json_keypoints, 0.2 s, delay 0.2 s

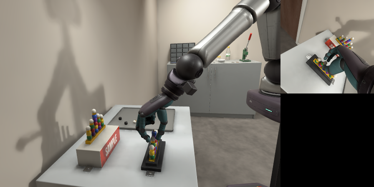R 640 245 85, 0 0 -100, 100 0 0, 16, tips 15 31 124, 24 62 125, 7 63 125, -10 41 64, -22 40 57. Base. Camera 691 768 365, -3 -96 -26, -100 5 -5
{"arm": {"points": [639.9, 245.6, 204.7, 621.6, 245.2, 84.7, 657.9, 245.2, 84.7], "thumb": [15.4, 31.1, 124.1], "index": [23.9, 62.1, 124.9], "middle": [6.7, 62.6, 125.0], "ring": [-10.3, 41.3, 63.5], "little": [-21.9, 39.5, 57.4]}, "base": [0.0, 0.0, 0.000]}

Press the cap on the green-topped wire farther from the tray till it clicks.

{"arm": {"points": [639.2, 244.7, 217.3, 620.6, 244.4, 97.3, 657.5, 244.4, 97.3], "thumb": [15.4, 31.0, 124.1], "index": [23.9, 62.0, 124.9], "middle": [6.7, 62.6, 124.9], "ring": [-10.2, 39.7, 66.1], "little": [-21.5, 39.2, 58.6]}, "base": [0.0, 0.1, 0.000]}
